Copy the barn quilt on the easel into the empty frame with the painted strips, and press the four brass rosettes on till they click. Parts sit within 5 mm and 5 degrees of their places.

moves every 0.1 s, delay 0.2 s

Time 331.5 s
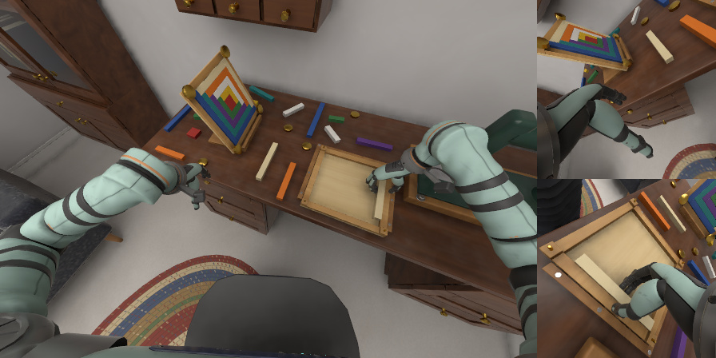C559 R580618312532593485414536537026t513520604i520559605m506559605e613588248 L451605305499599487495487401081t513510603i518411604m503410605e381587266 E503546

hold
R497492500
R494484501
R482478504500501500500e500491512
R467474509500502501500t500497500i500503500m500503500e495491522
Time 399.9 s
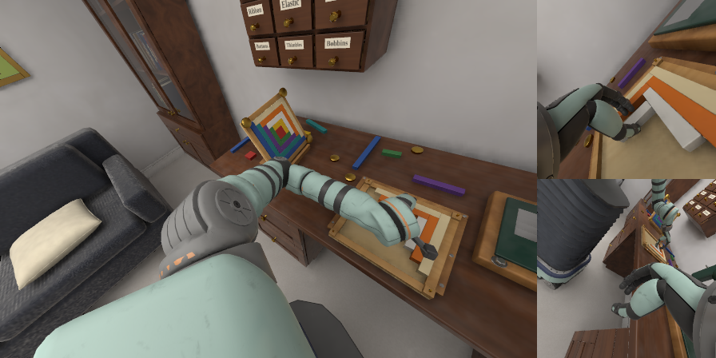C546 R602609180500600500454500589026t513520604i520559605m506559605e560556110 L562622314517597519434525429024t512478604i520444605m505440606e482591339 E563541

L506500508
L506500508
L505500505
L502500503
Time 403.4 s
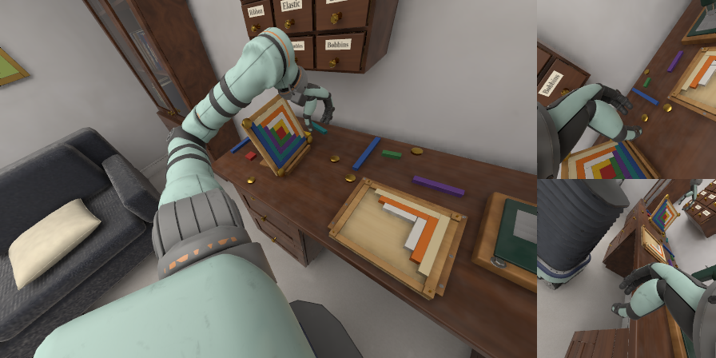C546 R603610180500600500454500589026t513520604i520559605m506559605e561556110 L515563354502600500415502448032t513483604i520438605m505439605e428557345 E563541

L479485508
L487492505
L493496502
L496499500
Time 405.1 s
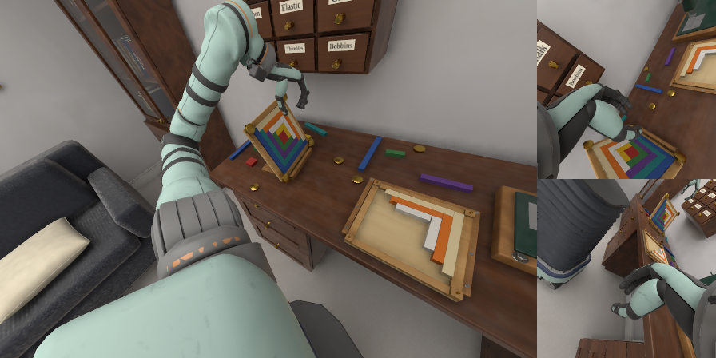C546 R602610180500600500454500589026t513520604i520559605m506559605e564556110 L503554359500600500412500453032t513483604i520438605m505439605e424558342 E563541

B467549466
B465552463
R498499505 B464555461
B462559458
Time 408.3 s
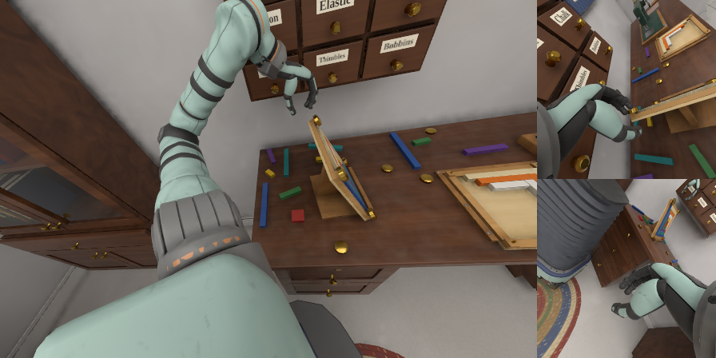C546 R608610179500600500454500589026t513520604i520559605m506559605e569560109 L509554357500600500412500453032t513483604i520438605m505439605e431553342 E563541

Le486489491
Le486486490
Le487486490
Le489488491
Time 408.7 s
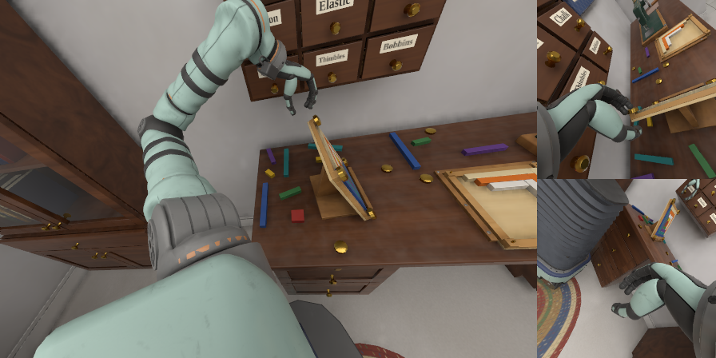C546 R608610179500600500454500589026t513520604i520559605m506559605e569560110 L508554357500600500412500453032t513483604i520438605m505439605e425546339 E563541

hold
hold
hold
L501505499501503500500
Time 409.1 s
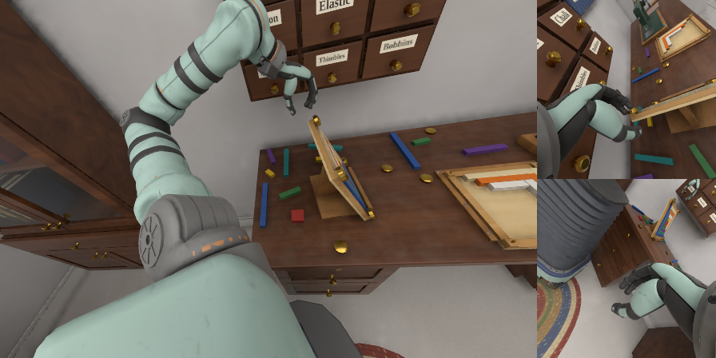C546 R608610179500600500454500589026t513520604i520559605m506559605e569560110 L508554357500600500412500453032t513483604i520438605m505439605e422539336 E563541

L500511500501506500500
L495518497502512501500e488515494
L488525493503518500500e482522489
L479530490504521498500e474536482
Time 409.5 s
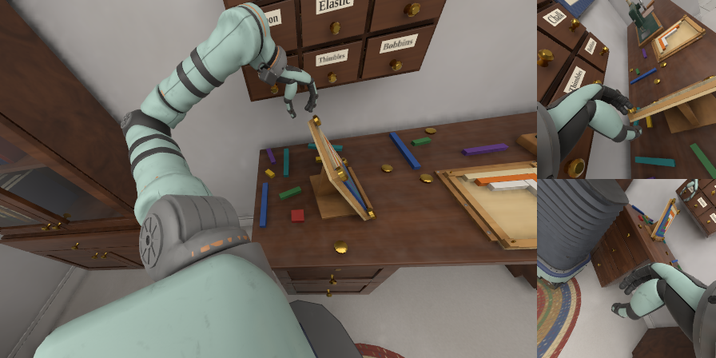C546 R608610179500600500454500589026t513520604i520559605m506559605e568560110 L508559358499600502407500463032t513483604i520438605m505439605e420542335 E563541

L472534488505521496500e472551476
L471537492506518494500e475557470
L474539499505516493500e484556470
L479540507504516494500
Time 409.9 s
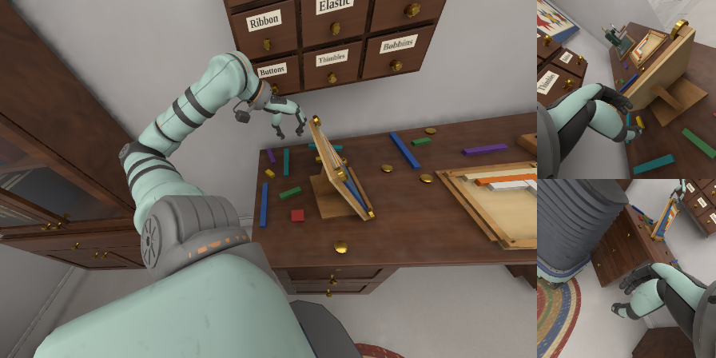C546 R608610179500600500454500589026t513520604i520559605m506559605e569560110 L499572355506600508401507489032t513483604i520438605m505439605e412555329 E563541

L484541513503516495500
L489542517503518496500
L493542520504520496500
L498539523504522498500e524522513
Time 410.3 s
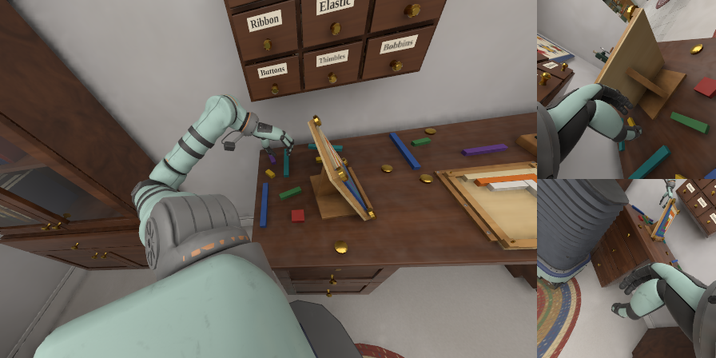C546 R608610179500600500454500589026t513520604i520559605m506559605e569560110 L491590359518598510402517515032t513483604i520438605m505439605e408576318 E563541

L504537524504525499500e531514524
L512532523505527500500e536505532
L519527521506528501500e542499536
L526521518507529502500e548495537
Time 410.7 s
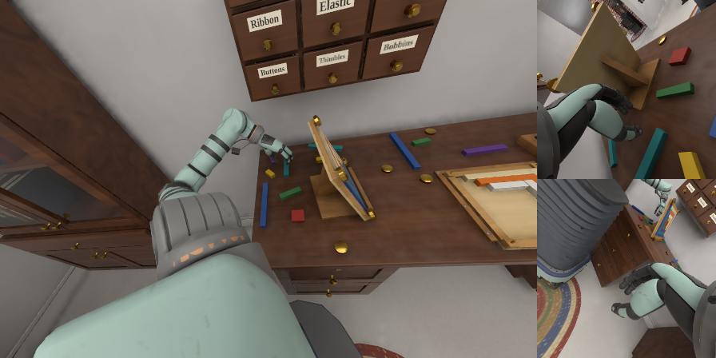C546 R608610179500600500454500589026t513520604i520559605m506559605e569560110 L492610371526596506418519554032t513483604i520438605m505439605e422586326 E563541

L531515515507530502500e554492536
L535509513507529501500e558492532
L537505510507528500500
L537502508507527500500
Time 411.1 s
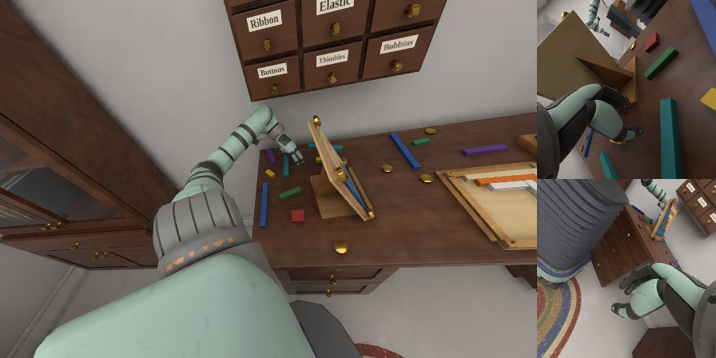C546 R608610179500600500454500589026t513520604i520559605m506559605e569560110 L504617378526596503447512584032t513483604i520438605m505439605e437584337 E563541

L536501506507525499500
L531501503506522499500
L524500500505518499500
L516500499503511499500
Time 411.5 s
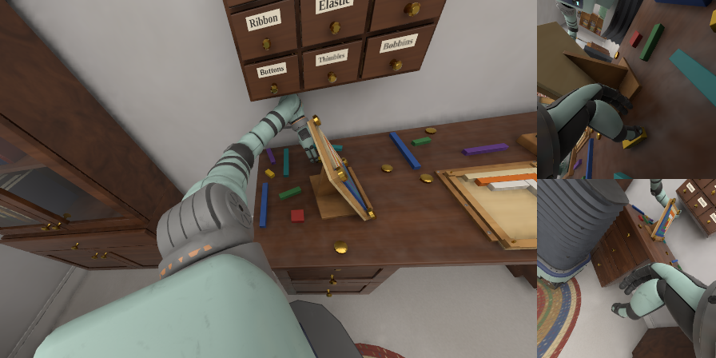C546 R608610179500600500454500589026t513520604i520559605m506559605e568559109 L520619383528596501484504599032t513483604i520438605m505439605e461579346 E563541

L508502498502506499500
L502501497
hold
L499499497500500500500
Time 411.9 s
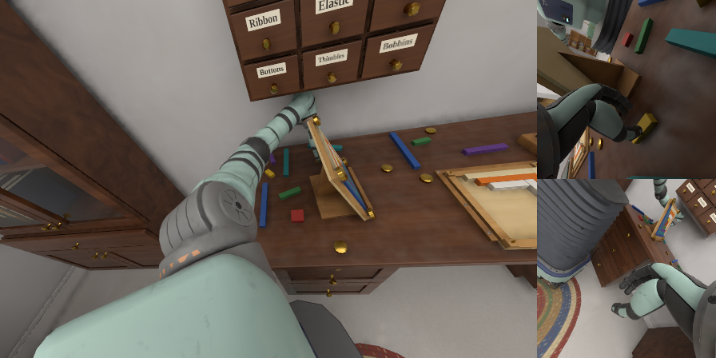C546 R608610179500600500454500589026t513520604i520559605m506559605e568559109 L526620383529596499501501600032t513483604i520438605m505439605e474577347 E563541

hold
hold
L500499500503500500500
L501500503505500500500
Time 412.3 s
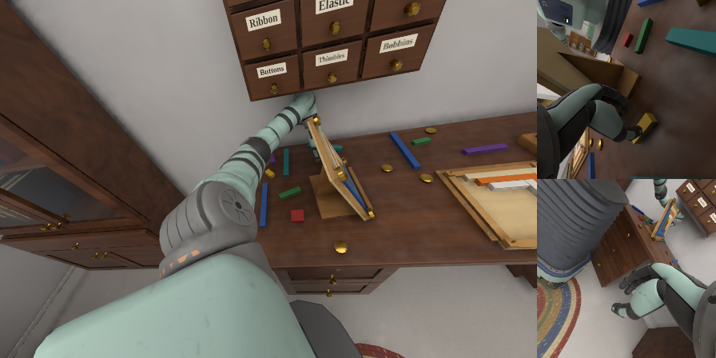C546 R608610179500600500454500589026t513520604i520559605m506559605e568559109 L526620383529596499501501600032t513483604i520438605m505439605e474577347 E563541

L501503503505500500500
L501506502505499500500
L500509500
L499511498
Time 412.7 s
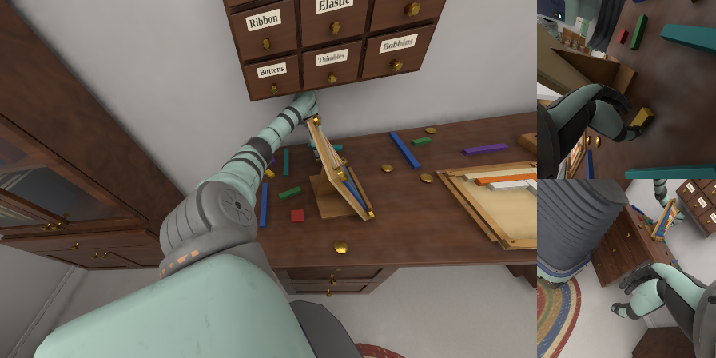C546 R608610179500600500454500589026t513520604i520559605m506559605e568559109 L527621386529596505501495600032t513483604i520438605m505439605e475577347 E563541

L499508497
L499504497t500498500i500502500m500503500
Lt500492500i500508500m500505500
Lt500490500i500511500m500505500
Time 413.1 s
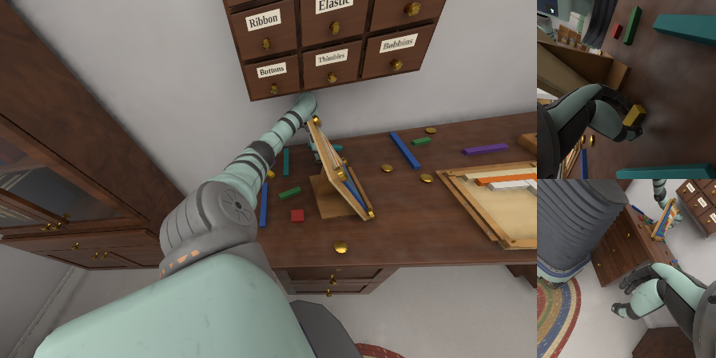C546 R608610179500600500454500589026t513520604i520559605m506559605e568559109 L527625386529595506501493600032t513483604i520438605m505439605e476580346 E563541

Lt500496500i500505500m500505500
Lt500497500i500505500m500505500
Lt500501500i499501500m500501500
L498499497501500499500t501494498i499504499m500502498
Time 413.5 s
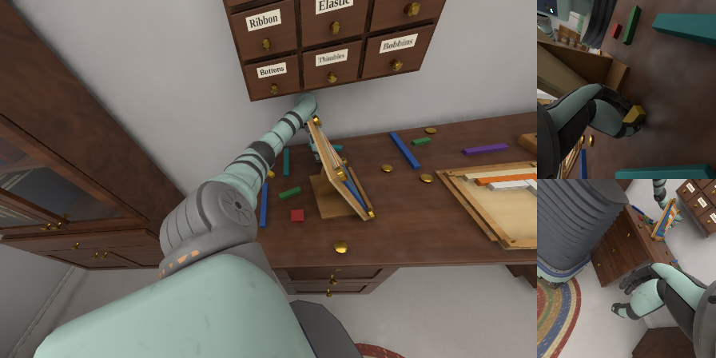C546 R608610179500600500454500589026t513520604i520559605m506559605e568559109 L527626386529595506501493600018t513476604i520446605m505445605e477580346 E563541

Lt501487496i499506498m500504497
L499498497t502484495i499507498m500506497
L499493497i499507498
L496486496i499508498m500506498
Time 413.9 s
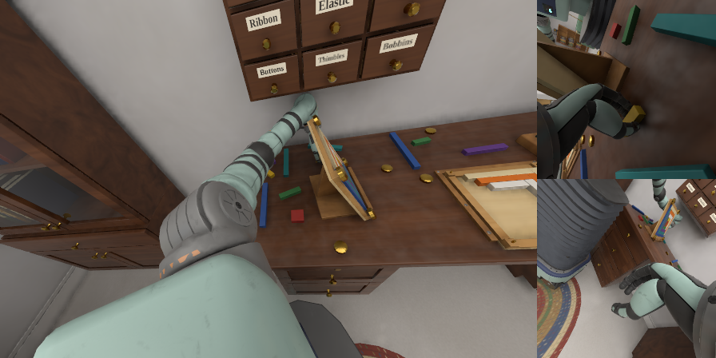C546 R608610179500600500454500589026t513520604i520559605m506559605e568559109 L527626386530595507501493600016t513475604i520447605m505446604e476580346 E563541

L488481492500499500500
L479480485500497500500
L471486479500495499500e457506494
L465494474500493498500
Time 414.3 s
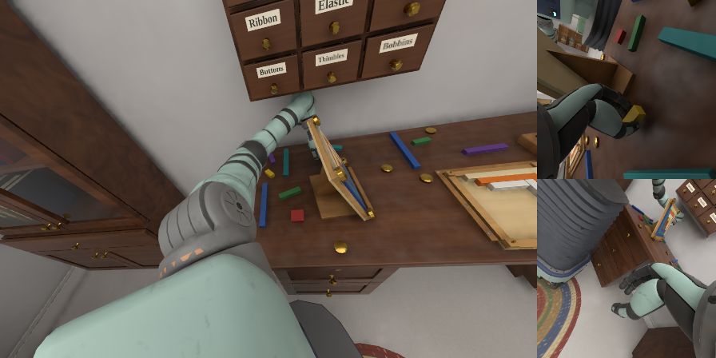C546 R608610179500600500454500589026t513520604i520559605m506559605e568559109 L524620384529595507499492600015t513474604i520447605m505446604e471579347 E563541

L462499472500492498500
L461500471500491498500
L462497469500488498500e452512474
L464492467500485499500e454511470
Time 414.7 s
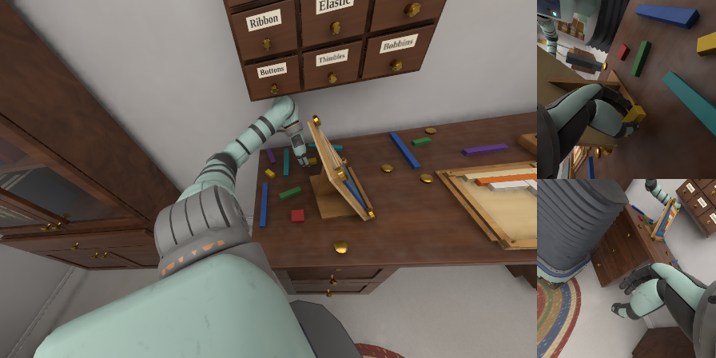C546 R608610179500600500454500589026t513520604i520559605m506559605e568559109 L509617373531594512488491599015t513474604i520447605m505446604e448582342 E563541

L471489465499483501500e459506471
L479487463498482502500e466503474
L484489466497485502500e474502477
L486493472497490502500
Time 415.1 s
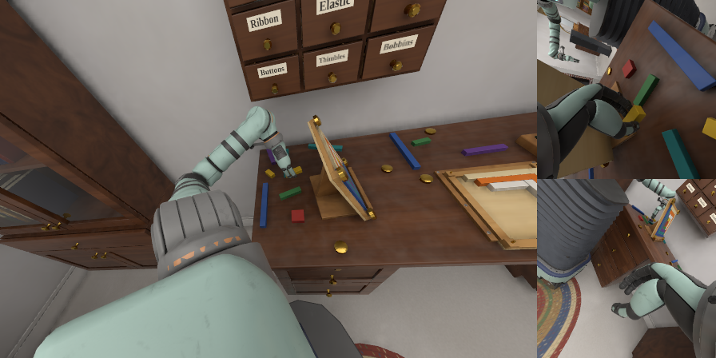C546 R608610179500600500454500589026t513520604i520559605m506559605e569560110 L495613359528594519465491593015t513474604i520447605m505446604e426586329 E563541

L489497480498495501500
L492499488499498501500
L496500494
L498500497500500500500
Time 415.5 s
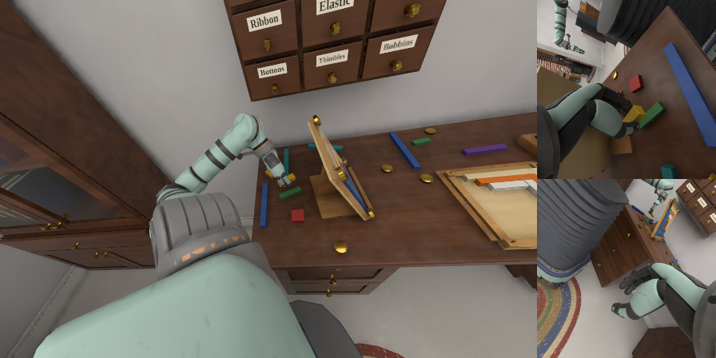C546 R608610179500600500454500589026t513520604i520559605m506559605e569560110 L489610349523595520453492588015t513474604i520447605m505446604e416586321 E563541

hold
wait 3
L501500499
L502499498
hold
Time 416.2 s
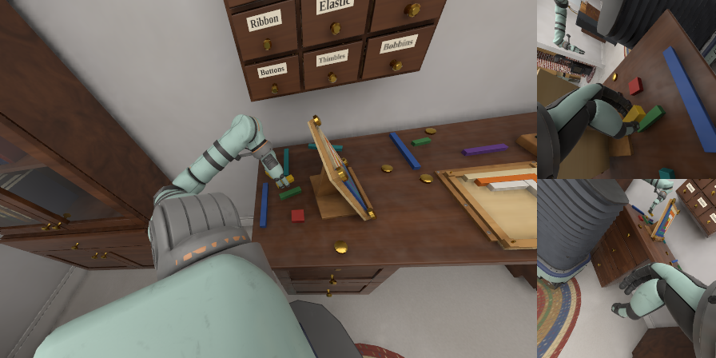C546 R608610179500600500454500589026t513520604i520559605m506559605e569560110 L489610348523595520453492588015t513474604i520447605m505446604e415585319 E563541

hold
L500500499
hold
R499501500
R497501504
R493501511
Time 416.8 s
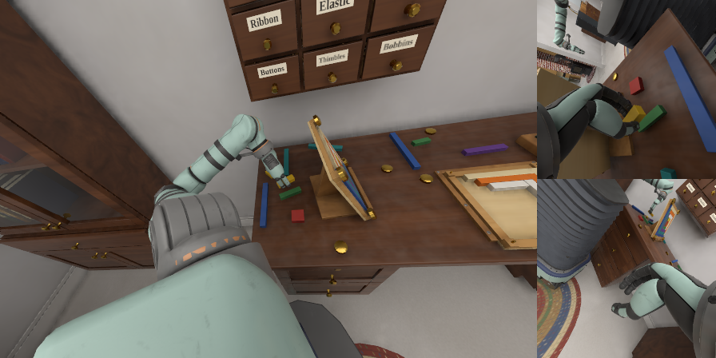C546 R608610179500600500454500589026t513520604i520559605m506559605e569560110 L489610348523595520453492588015t513474604i520447605m505446604e415585320 E563541

R490501518
R488501521
R489501520501499500500
R491501515
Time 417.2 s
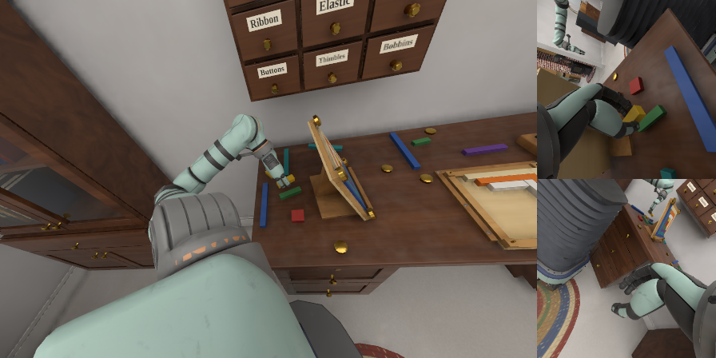C546 R606610184500600500454500589026t513520604i520559605m506559605e570561111 L489610348523595520453492588015t513474604i520447605m505446604e415585320 E563541

R494501509
R497500504
R499501500500500500500
hold
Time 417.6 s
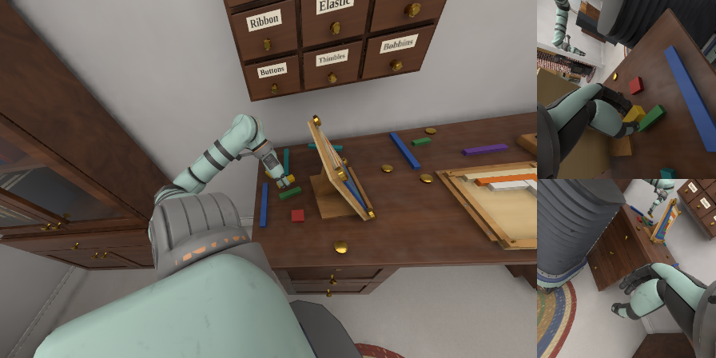C546 R602610192500600500453500588026t513520604i520559605m506559605e572563113 L489610348523595520453492588015t513474604i520447605m505446604e415585320 E563541

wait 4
R500501497
hold
R500501497 Li498509497m499505499
hold
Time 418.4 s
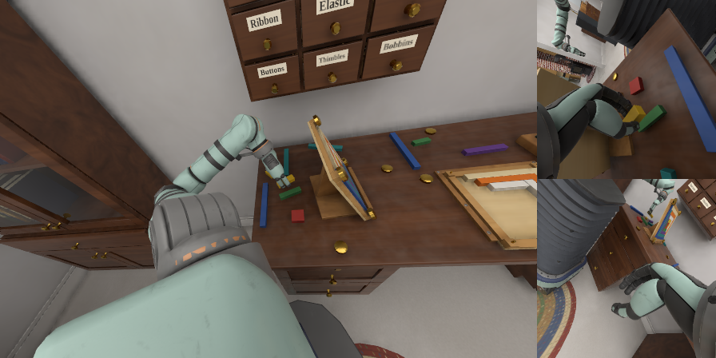C546 R602610192500600500453500588026t513520604i520559605m506559605e572563113 L489610348523595520453492588015t513474604i520447605m505446604e415585320 E563541

R500501498
hold
B502497503
B505492508
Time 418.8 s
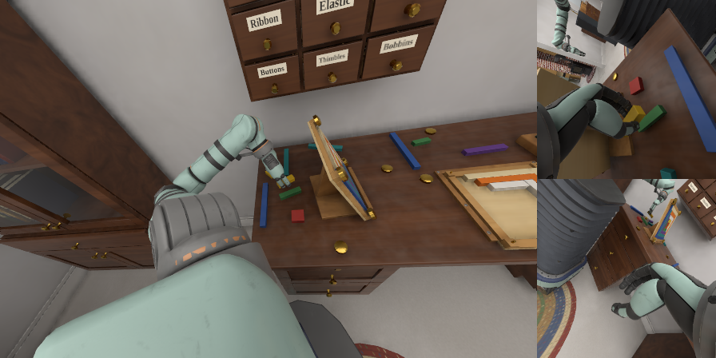C546 R602610192500600500453500588026t513520604i520559605m506559605e572563113 L489610348523595520453492588015t513474604i520447605m505446605e415585320 E563541

B508487515
B512481522
B516475528
B519470533
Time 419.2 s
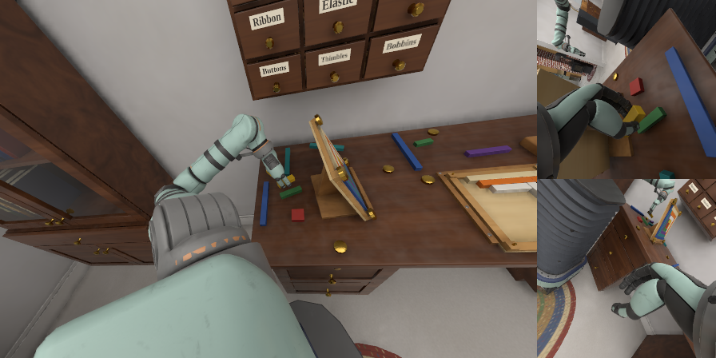C546 R602610192500600500453500588026t513520604i520559605m506559605e573563112 L490610348523595520453493588015t513474604i520447605m505446605e416585319 E563541

B522465539
B526460544
B529457549
B531453553
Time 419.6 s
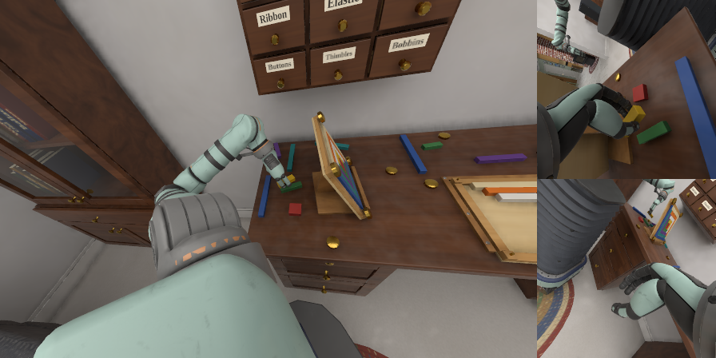C546 R602610192500600500453500588026t513520604i520559605m506559605e573563113 L490610348523595520453493588015t513474604i520447605m505446605e416585320 E563541

B534450557
B536446561
B537444563
B538443564
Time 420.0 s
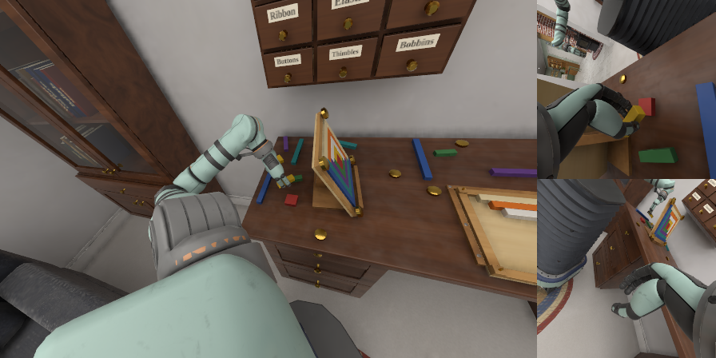C546 R600611192500600500453500588026t513520604i520559605m506559605e569563114 L488610348522595520453492588015t513474604i520447605m505446605e413586320 E563541

B538442565
B539442566
B540442566
L500503502 B540443565
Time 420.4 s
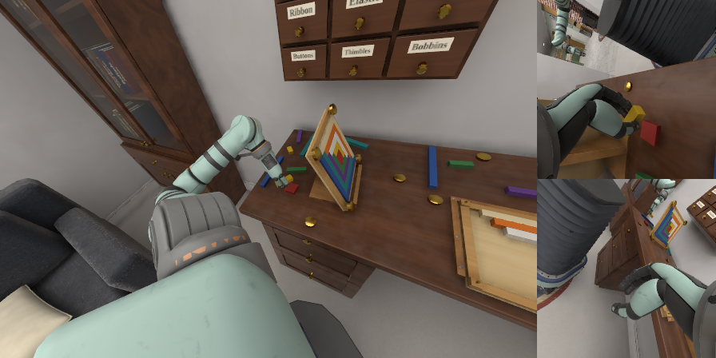C545 R600611195500600500453500589026t513520604i520559605m506559605e571564118 L488610351523595520454492588015t513474604i520447605m505446605e415587324 E563541

B539445564
B538446563
B536448560
B534450556
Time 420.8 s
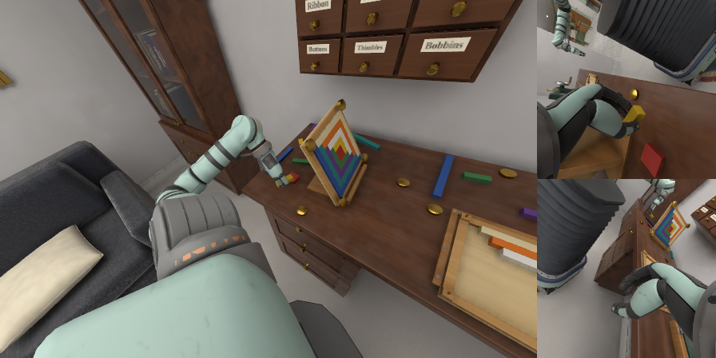C545 R600611195500600500453500589026t513520604i520559605m506559605e571564118 L488611352522595520453492588015t513474604i520447605m505446605e414587324 E563541

B532453552
Lt501487496i499509497 B529457549
B525462545
B521466539
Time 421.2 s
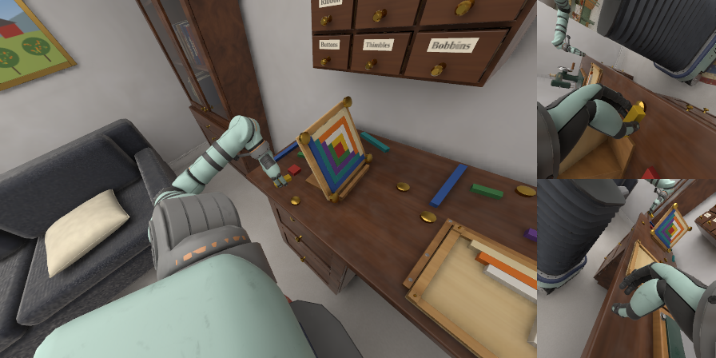C545 R597611196500600500453500589026t513520604i520559605m506559605e567563118 L485610352522595520454492588015t513474604i520447605m505446605e409587324 E563541

B518471533
B516476527
R496499496 B512481521
B508486515
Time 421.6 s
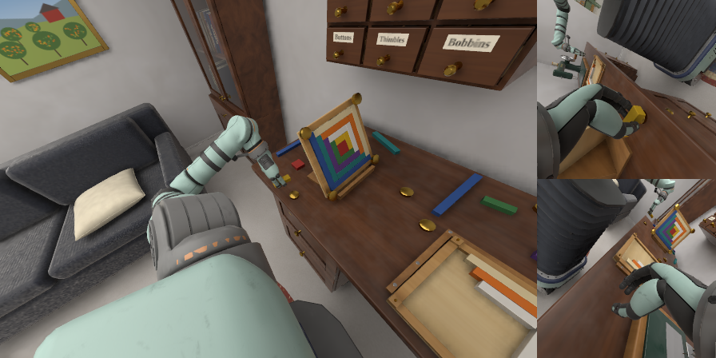C546 R596611194500600500453500588026t513520604i520559605m506559605e565561114 L483610350522595520453492588015t512474604i520447605m505446605e407585319 E563541

B505492508
hold
hold
hold
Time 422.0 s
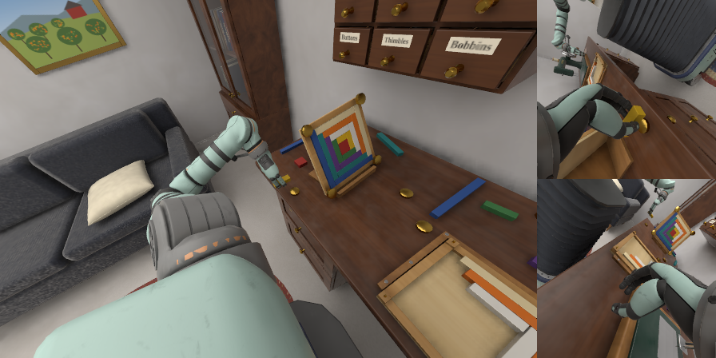C545 R596611195500600500453500588026t513520604i520559605m506559605e565561117 L484609351522595521453492588015t512474604i520447605m505446605e408586322 E563541

hold
hold
hold
hold
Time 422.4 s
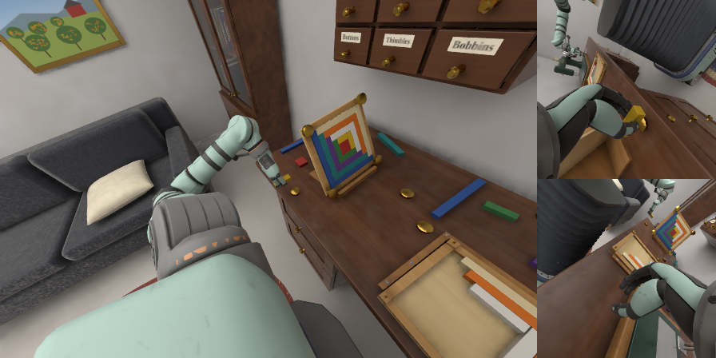C545 R597611195500600500453500588026t513520604i520559605m506559605e567561116 L485610351523595520453492588015t512474604i520447605m505446605e410586322 E563541

hold
hold
E488500
E463500
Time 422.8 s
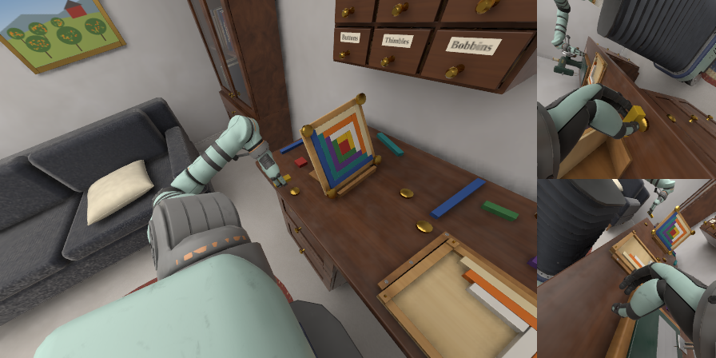C545 R597611195500600500453500588026t513520604i520559605m506559605e567562116 L485610351522595520453492588015t512474604i520447605m505446605e409586322 E563541

E429500
E398500
E374500
E363500
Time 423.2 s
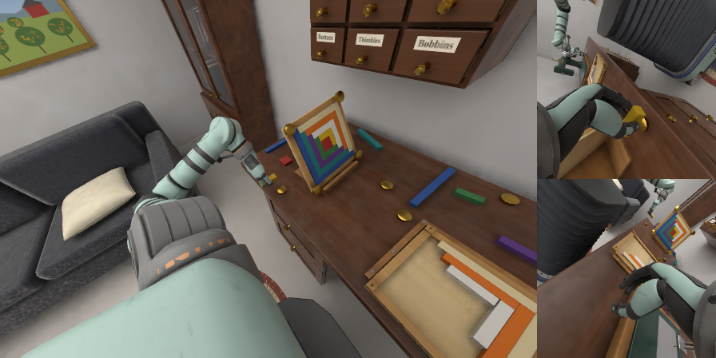C548 R602610215500600500437500578026t513520604i520559605m506559605e587561131 L462609346518595524437492578015t512474604i520447605m505446605e393585303 E552541

E365500
E379500
E406500
E441500
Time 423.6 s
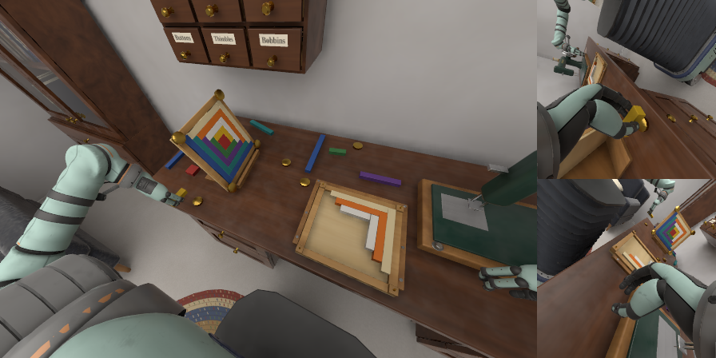C553 R593609274500600500405500531026t513520604i520559605m506559605e627559196 L403608307502595530405492530015t512474604i520447605m505446605e370584233 E518541

L499500499
hold
hold
hold
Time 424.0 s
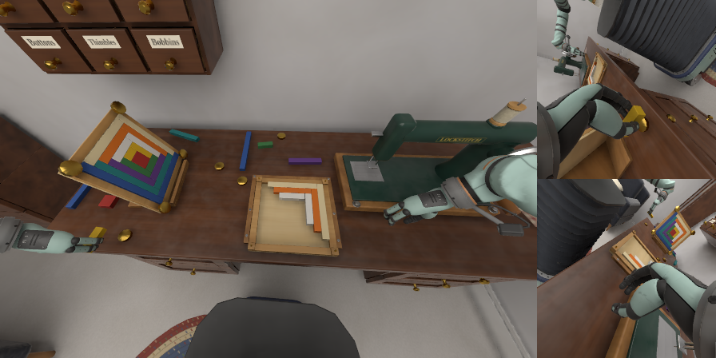C554 R579608296500600500400500506026t513520604i520559605m506559605e631559229 L387608280494595530400492506015t512474604i520447605m505446605e373583201 E504541

hold
hold
L506499500
L516497503
L531493507
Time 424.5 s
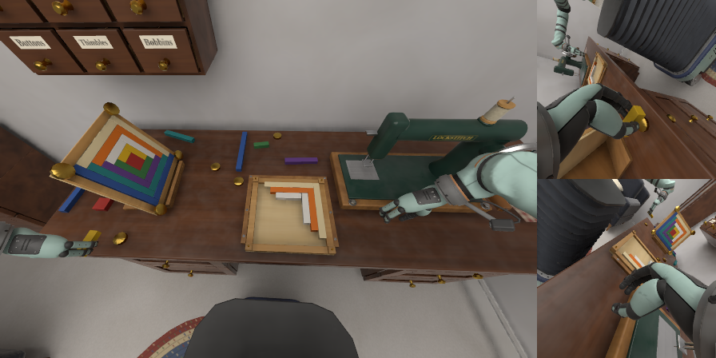C554 R578608297500600500400500505026t513520604i520559605m506559605e631559231 L387607279494595530400492504015t512474604i520447605m505446605e374583199 E503541

L543488510
L550481512500501499500e490497535
L553475513501502499500
L552471513501503499500
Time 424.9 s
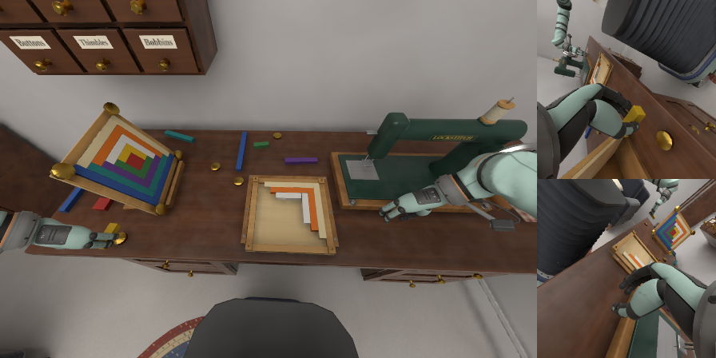C554 R578608297500600500400500505026t513520604i520559605m506559605e631559231 L403603283493595529400492505015t512474604i520447605m505446605e372583203 E503541

L550468512501504499500
L548465511501505498500e490471564
L545464510501505498500e495467565
L541465508501505499500e500462562
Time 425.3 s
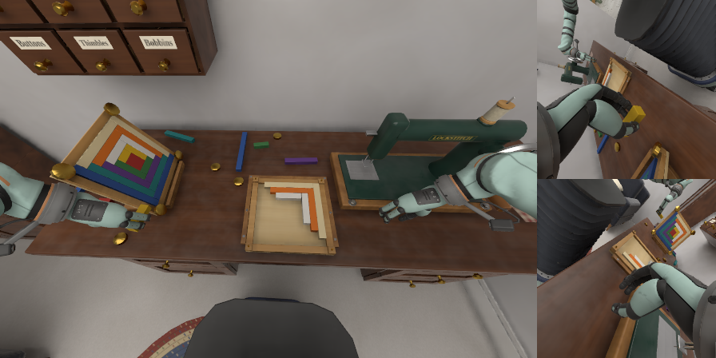C554 R578608297500600500400500505026t513520604i520559605m506559605e631559231 L426590290494595530401491510015t512474604i520447605m505446605e366576222 E503541

L537466507501504499500e506463558
L533469506501503498500
L531472506501503498500
L532473506
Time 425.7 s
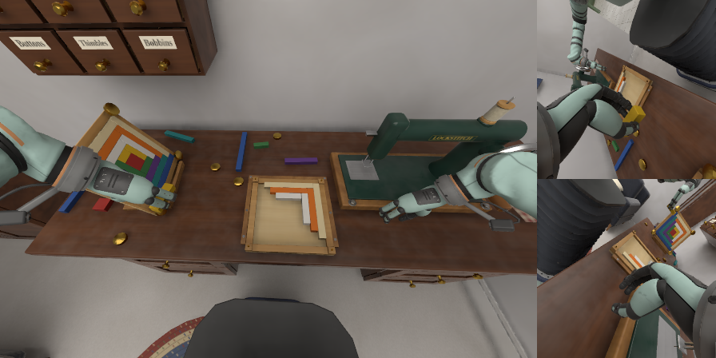C554 R578609297500600500400500505026t513520604i520559605m506559605e630559231 L446574294497595531402491516015t512474604i520447605m505446605e366556250 E503541

L534474507501502498500
L539475507e537493559
L545478508e547495562
L552489509
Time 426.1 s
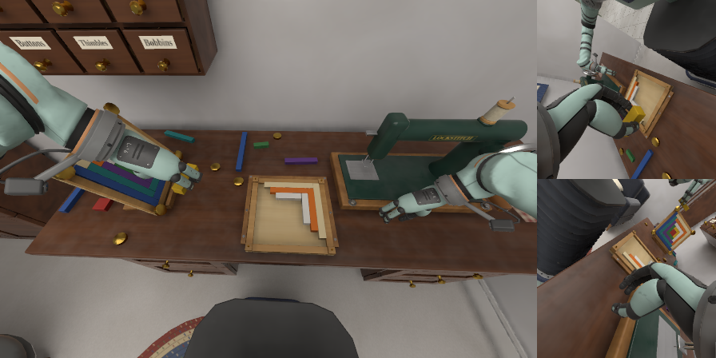C554 R578608297500600500400500505026t513520604i520559605m506559605e631559231 L460564298499595532402492519015t512474604i520447605m505446605e372549265 E503541

L556501510500499499500
L553517509500497499500
L547532507500496499500
L540542506501496499500e543537520
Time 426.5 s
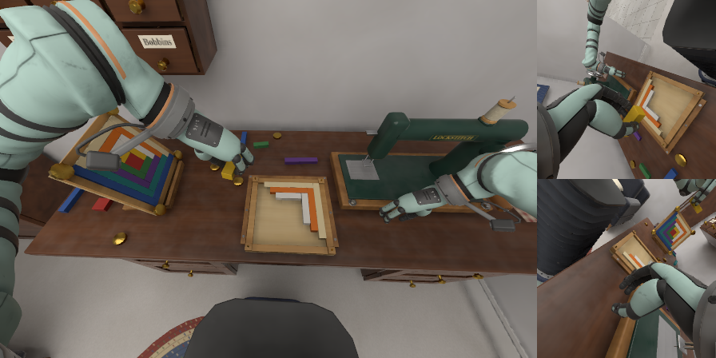C554 R578608296500600500400500505026t513520604i520559605m506559605e630559230 L483562302498595531402492517015t512474604i520447605m505446605e391546287 E503541

L535548505501496499500e539544512
L531552504500496499500e535546505
L528554503500496499500e531547499
L525555503500496499500e528546494
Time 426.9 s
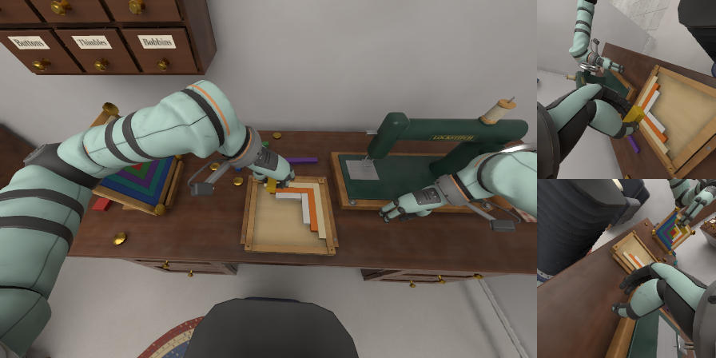C554 R578608296500600500400500505026t513520604i520559605m506559605e630559230 L501581305496595530401492511015t512474604i520447605m505446605e408559296 E503541

L522554503500497500500e525543490
L517547501501498500500
L511538500501498499500
L506526500
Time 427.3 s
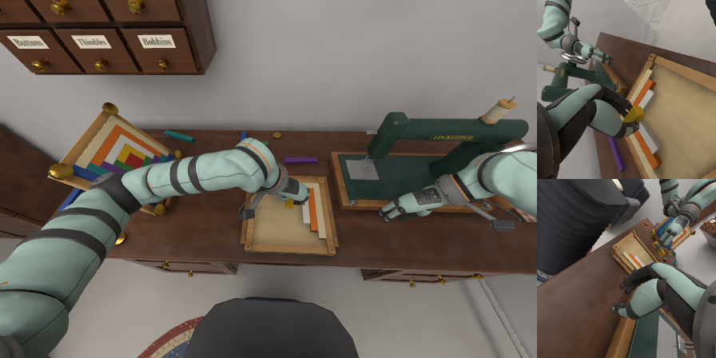C554 R578608296500600500400500505026t513520604i520559605m506559605e630559230 L512605307495596529400492506015t512474604i520447605m505446605e419577294 E503541

L502516499
L500508499
hold
hold
